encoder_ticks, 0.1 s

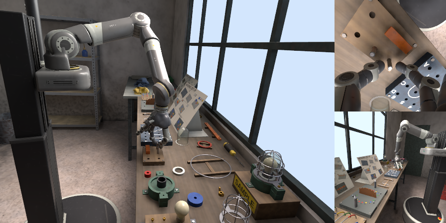R joints -16 69 -47 115 -83 -55 -8, 463 -177 58, -3 6 -100, -44 90 7, 22, tips 0 -24 176, 30 122 160, 0 21 178, -30 124 158. Torso joints 919. Base. Camera 149 -1012 531, 37 87 -32, 93 -37 6
1864,2831,1514,3356,1108,1425,1954,22,0,-24,176,30,122,160,0,21,178,-30,124,158,919,0,0,2048

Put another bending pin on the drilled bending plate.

1864,2832,1514,3356,1109,1426,1953,13,0,-19,176,30,125,157,0,16,178,-30,125,157,918,0,0,2048
